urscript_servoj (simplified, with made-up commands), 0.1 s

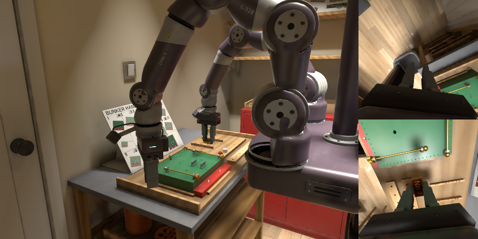R joints 12 29 35 86 -1 30 79, 455 -273 116, 0 -1 -100, 100 0 0, 27. L joints 16 -3 50 104 0 30 -146, 345 272 180, 0 0 -100, 76 -64 0, 22. Torso joints 775. Base. Camera -58 747 494, 53 -81 -24, -84 -54 -3
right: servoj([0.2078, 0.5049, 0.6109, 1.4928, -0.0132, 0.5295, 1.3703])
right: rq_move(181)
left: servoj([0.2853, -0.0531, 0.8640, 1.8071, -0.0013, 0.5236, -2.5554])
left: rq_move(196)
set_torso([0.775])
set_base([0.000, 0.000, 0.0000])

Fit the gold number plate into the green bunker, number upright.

right: servoj([0.0696, 0.4997, 0.6034, 1.4928, 0.0018, 0.5444, 1.4946])
right: rq_move(255)
left: servoj([0.2864, -0.0531, 0.8640, 1.8070, 0.0012, 0.5235, -2.5586])
set_base([0.000, 0.000, 0.0002])
